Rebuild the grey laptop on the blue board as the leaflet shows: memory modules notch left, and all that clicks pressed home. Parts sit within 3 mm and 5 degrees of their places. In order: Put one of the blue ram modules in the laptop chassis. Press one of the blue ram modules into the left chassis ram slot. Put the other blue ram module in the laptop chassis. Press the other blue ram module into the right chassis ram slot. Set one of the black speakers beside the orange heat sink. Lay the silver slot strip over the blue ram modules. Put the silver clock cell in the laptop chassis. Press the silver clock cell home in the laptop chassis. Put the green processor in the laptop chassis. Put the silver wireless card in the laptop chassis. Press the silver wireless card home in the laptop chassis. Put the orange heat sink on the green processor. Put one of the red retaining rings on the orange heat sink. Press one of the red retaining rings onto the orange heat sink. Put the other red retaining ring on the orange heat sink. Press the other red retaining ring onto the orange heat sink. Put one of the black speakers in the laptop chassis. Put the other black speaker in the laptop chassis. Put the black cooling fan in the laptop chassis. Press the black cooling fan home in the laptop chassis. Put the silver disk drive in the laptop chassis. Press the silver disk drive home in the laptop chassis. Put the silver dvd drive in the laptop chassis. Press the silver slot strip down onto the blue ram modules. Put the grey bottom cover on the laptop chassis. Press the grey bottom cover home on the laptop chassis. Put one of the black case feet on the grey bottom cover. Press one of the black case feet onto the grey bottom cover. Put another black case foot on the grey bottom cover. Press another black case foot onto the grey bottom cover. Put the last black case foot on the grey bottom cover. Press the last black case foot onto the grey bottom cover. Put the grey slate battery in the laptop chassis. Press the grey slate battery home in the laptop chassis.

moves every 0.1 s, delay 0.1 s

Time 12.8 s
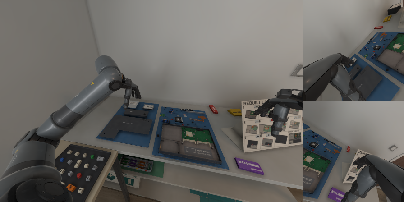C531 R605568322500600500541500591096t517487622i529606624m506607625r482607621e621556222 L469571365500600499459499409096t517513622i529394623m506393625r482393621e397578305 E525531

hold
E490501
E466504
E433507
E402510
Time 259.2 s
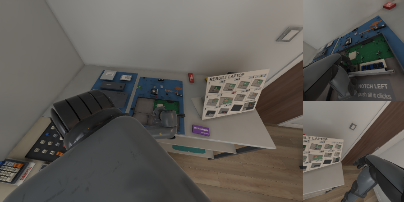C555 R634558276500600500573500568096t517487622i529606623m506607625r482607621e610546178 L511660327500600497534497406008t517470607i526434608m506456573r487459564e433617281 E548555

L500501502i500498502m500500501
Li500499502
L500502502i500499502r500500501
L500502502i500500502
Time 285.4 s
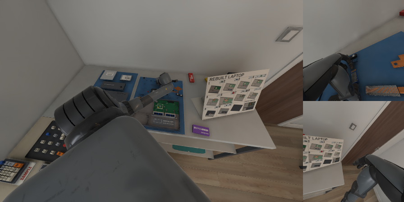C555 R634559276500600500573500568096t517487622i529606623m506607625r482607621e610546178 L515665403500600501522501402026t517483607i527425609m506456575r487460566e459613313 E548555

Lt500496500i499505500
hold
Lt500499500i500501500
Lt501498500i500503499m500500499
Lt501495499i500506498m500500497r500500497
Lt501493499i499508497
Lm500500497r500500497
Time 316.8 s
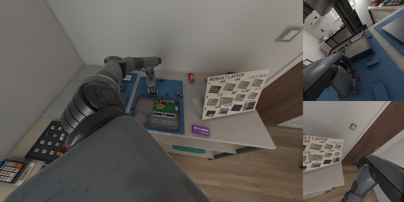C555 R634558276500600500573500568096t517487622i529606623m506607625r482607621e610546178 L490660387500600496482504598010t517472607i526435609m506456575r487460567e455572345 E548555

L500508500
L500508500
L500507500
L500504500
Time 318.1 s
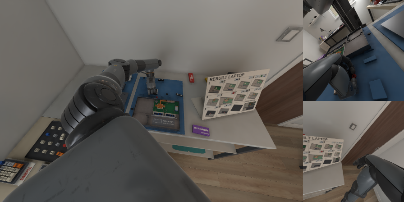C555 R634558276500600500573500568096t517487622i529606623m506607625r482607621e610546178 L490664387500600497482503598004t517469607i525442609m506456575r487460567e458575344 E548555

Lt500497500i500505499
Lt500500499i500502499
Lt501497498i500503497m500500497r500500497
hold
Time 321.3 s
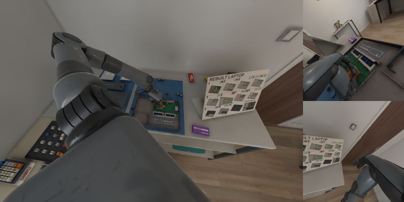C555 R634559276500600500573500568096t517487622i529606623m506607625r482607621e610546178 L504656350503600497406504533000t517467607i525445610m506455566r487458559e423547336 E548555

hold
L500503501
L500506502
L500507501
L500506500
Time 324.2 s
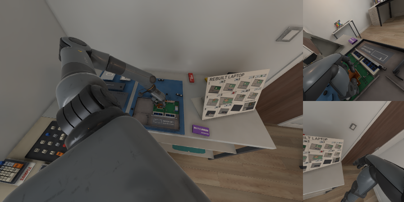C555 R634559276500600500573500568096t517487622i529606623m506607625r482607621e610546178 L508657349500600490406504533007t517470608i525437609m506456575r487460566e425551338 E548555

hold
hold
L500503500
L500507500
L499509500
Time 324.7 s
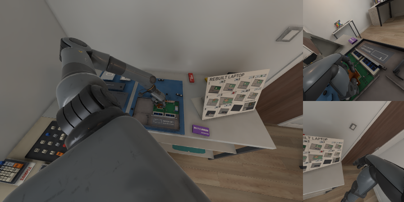C555 R634559276500600500573500568096t517487622i529606623m506607625r482607621e610546178 L508658349501600490406504533007t517470608i525437609m506456575r487460567e425552338 E548555

L499510499
L500513499
L500516499t499502503
Lt499502503
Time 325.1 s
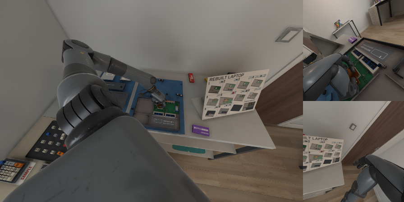C555 R634559276500600500573500568096t517487622i529606623m506607625r482607621e610546179 L508659351501600491406503533006t518469605i525438608m506456575r487460567e426554339 E548555

Lt499502505
hold
L499515499t498503506
Li500499502
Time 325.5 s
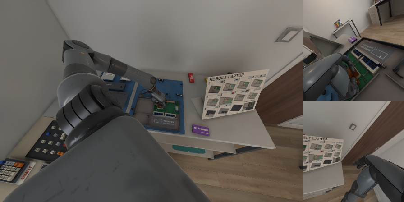C555 R634559276500600500573500568096t517487622i529606623m506607625r482607621e610546179 L509659351500600491406503533006t518469604i525438608m506456575r487460567e427554340 E548555

Lt498503507
L498514499t498504507
L498510499t497504508i500499503
L499505499
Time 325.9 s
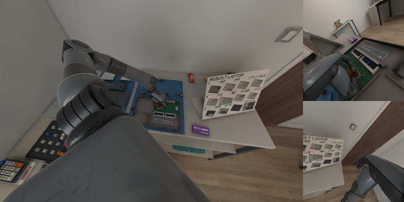C555 R634558276500600500573500568096t517487622i529606623m506607625r482607621e610546179 L508659351500600491406503533005t518468605i525437609m506456575r487460567e427554340 E548555

L499500499t497506507
L499495499
L499491500t498507503i500500498
L499490500
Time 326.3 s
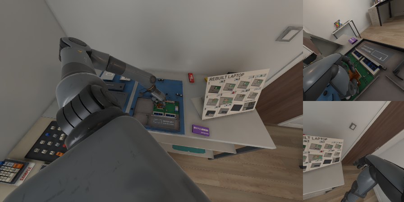C555 R634558276500600500573500568096t517487622i529606623m506607625r482607621e610546178 L508656349500600491406503533009t516472612i525437611m506456575r487460567e425551338 E547555

L500493499t501498497
Lt502496496
Lt502496496
hold
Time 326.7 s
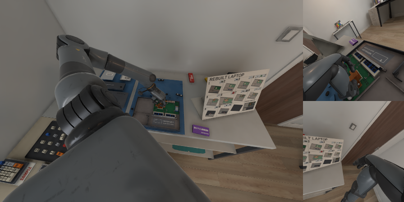C555 R634558276500600500573500568096t517487622i529606623m506607625r482607621e610546178 L508654349501600490406504533009t517472610i525437609m506456575r487460567e425549338 E548555

hold
hold
hold
L500500506
L500499512
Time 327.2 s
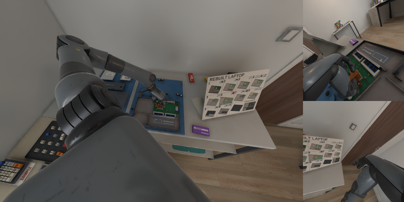C555 R634558276500600500573500568096t517487622i529606623m506607625r482607621e610546178 L508654349501600490406504533008t517470608i525437609m506456575r487460567e425549338 E548555

L501499513e504501503
L501499512
L500499508
hold
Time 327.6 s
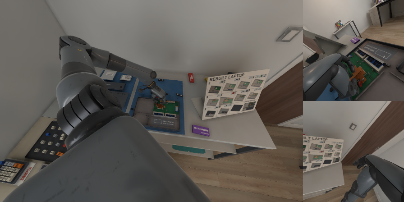C555 R634559276500600500573500568096t517487622i529606623m506607625r482607621e610546177 L508654355501600490406504533008t517470608i525437609m506456575r487460567e426550338 E548555

hold
hold
hold
L499500500501493501500i500502500
L497500500501484503500t500499499i500503499
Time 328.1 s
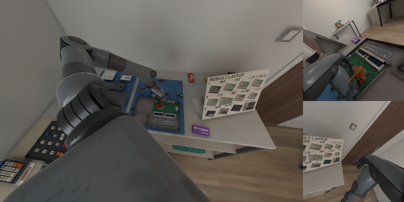C555 R634559276500600500573500568096t517487622i529606623m506607625r482607621e610546178 L508654355501600490406504533008t517470608i525437609m506456575r487460567e426551339 E548555

L497500500501480503500t501492496i499508496m500500498r500500498
L497500500502479503500t500500499i500501499m500500501r500501500
L496500500502481503500t501494498i500505498m500500498r500500498
L498499500501484502500t499503502i500496503m500500501r500500501
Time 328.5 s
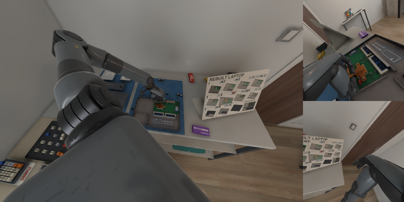C555 R634559276500600500573500568096t517487622i529606623m506607625r482607621e610546178 L506654356498600492400498506000t518466606i525442606m506456574r487460566e424545337 E548555

L499499499501486502500
L499500498501486502500
L498500498501483502500
L496500499501479503500t500501500
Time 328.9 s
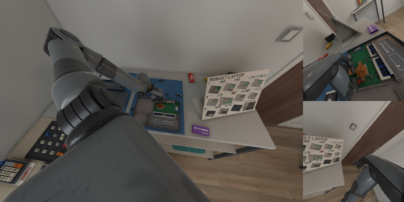C555 R634559276500600500573500568096t517487622i529606623m506607625r482607621e610546178 L505654356495600494402494483004t517468607i525439609m506456575r487460566e421545335 E548555

L496500501502475503500
L497500502503473503500
L497499502503473504500
L497499501502473504500
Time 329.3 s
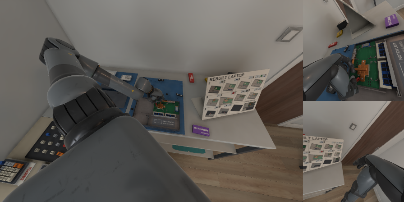C555 R634559276500600500573500568096t517487622i529606623m506607625r482607621e610546178 L504654356493600494415491449006t517469607i525439609m506456575r487460566e416550331 E548555

L497502500502477503500
L498507500502484503500
L499507500501491502500
hold
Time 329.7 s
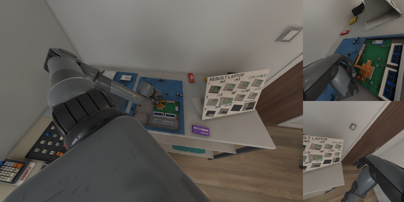C555 R634559276500600500573500568096t517487622i529606623m506607625r482607621e610546178 L502655356489599494437489423006t517469607i525439609m506456575r487460566e414558330 E548555

L500501500500499500500
hold
hold
hold
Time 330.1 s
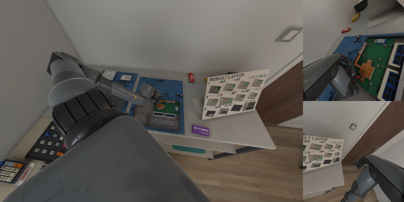C555 R634559276500600500573500568096t517487622i529606623m506607625r482607621e610546178 L502656356489599494440489421006t517469607i525439609m506456575r487460566e414560329 E548555

L500503500
L500507500
L500508500
L500507501
L500506501
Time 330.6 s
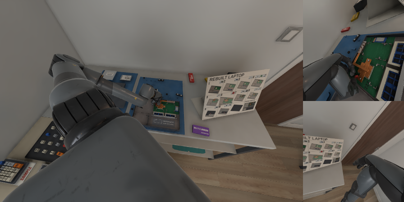C555 R634559276500600500573500568096t517487622i529606623m506607625r482607621e610546178 L502658356489599494440489421006t517469607i525439609m506456575r487460566e415562329 E548555

L500505500
hold
hold
Lt500497500i500503500
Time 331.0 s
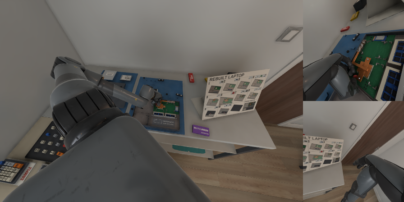C555 R634559276500600500573500568096t517487622i529606623m506607625r482607621e610546178 L502660356489599494440489421005t517469607i525439609m506456575r487460566e415564329 E548555

Lt500495500i499505500
Lt500495500
Lt500496500i499505500
Li499505500
Lt500497500i499505500
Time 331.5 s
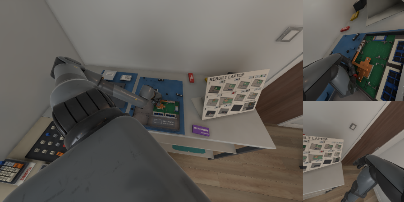C555 R634559276500600500573500568096t517487622i529606623m506607625r482607621e610546178 L502660356489599494440489421000t517464607i525444609m506456575r487460566e415564329 E548555

Lt500497500i499504500
Lt501500499i500501499
Lt501498498i500503497m500500497r500500497
hold
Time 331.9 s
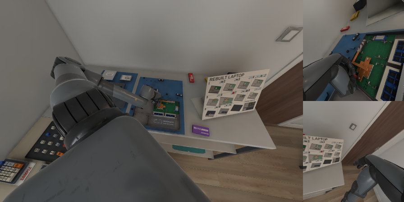C555 R634559276500600500573500568096t517487622i529606623m506607625r482607621e610546178 L502660356489599494440489421000t517463608i524447610m506456575r487460566e415564329 E548555

Lt501496498i500504498m500500497r500500497
Lm500500497r500500497
Lm500500497r500500497
Lm500500497
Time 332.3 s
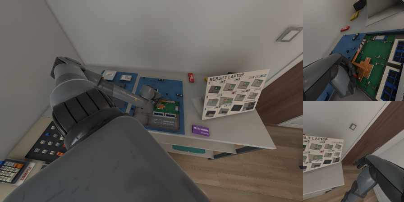C555 R634559276500600500573500568096t517487622i529606623m506607625r482607621e610546178 L502660356489599494440489421000t517463607i524448609m506456571r487460563e415564329 E548555

Lm500500497r500500497
hold
L499498501m500500497r500499498
L498496502
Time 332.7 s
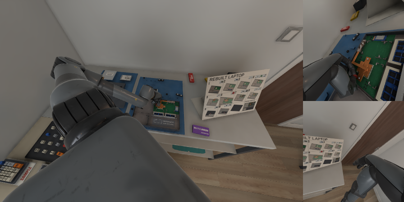C555 R634559276500600500573500568096t517487622i529606623m506607625r482607621e610546178 L502660356489599494440489421000t517463607i524448609m506456567r487460559e415564329 E548555

L497494502
L495493501500500501500
L490495500499500502500
L485498498498499503500
